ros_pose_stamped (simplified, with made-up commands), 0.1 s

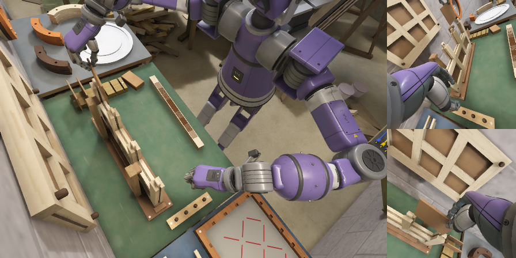R 498 -285 399, -5 1 -100, 99 -16 -5, 1, tips 15 38 125, 23 55 125, 5 54 126, -10 43 56. L 453 203 253, 0 0 -100, -51 86 0, 44, tips 15 -17 124, 24 -76 125, 6 -76 125, -10 -40 66. Base. Camera 689 253 927, -45 -26 -85, -70 70 15
right_pose: {position: {x: 0.4977, y: -0.2847, z: 0.3994}, orientation: {x: -0.760, y: -0.649, z: 0.017, w: 0.020}}
right_gripper: {position: 0.0009}
right_thumb: {thumb_x: 0.0150, thumb_y: 0.0383, thumb_z: 0.1246}
right_index: {index_x: 0.0233, index_y: 0.0550, index_z: 0.1254}
right_middle: {middle_x: 0.0054, middle_y: 0.0536, middle_z: 0.1255}
right_ring: {ring_x: -0.0100, ring_y: 0.0430, ring_z: 0.0558}
left_pose: {position: {x: 0.4532, y: 0.2032, z: 0.2530}, orientation: {x: -0.262, y: 0.965, z: -0.002, w: 0.001}}
left_gripper: {position: 0.0441}
left_thumb: {thumb_x: 0.0150, thumb_y: -0.0173, thumb_z: 0.1242}
left_index: {index_x: 0.0240, index_y: -0.0764, index_z: 0.1253}
left_middle: {middle_x: 0.0065, middle_y: -0.0764, middle_z: 0.1252}
left_ring: {ring_x: -0.0097, ring_y: -0.0404, ring_z: 0.0657}
base: {forward: 0.0000, left: 0.0000, turn_left: 0.000}

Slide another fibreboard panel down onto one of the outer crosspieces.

right_pose: {position: {x: 0.4968, y: -0.2863, z: 0.3882}, orientation: {x: -0.742, y: -0.671, z: 0.000, w: 0.013}}
right_gripper: {position: 0.0000}
right_thumb: {thumb_x: 0.0155, thumb_y: 0.0554, thumb_z: 0.1185}
right_index: {index_x: 0.0218, index_y: 0.0475, index_z: 0.1224}
right_middle: {middle_x: 0.0054, middle_y: 0.0443, middle_z: 0.1204}
left_pose: {position: {x: 0.4530, y: 0.2031, z: 0.2530}, orientation: {x: -0.262, y: 0.965, z: -0.001, w: 0.002}}
left_gripper: {position: 0.0440}
left_thumb: {thumb_x: 0.0151, thumb_y: -0.0172, thumb_z: 0.1242}
left_ring: {ring_x: -0.0097, ring_y: -0.0399, ring_z: 0.0653}
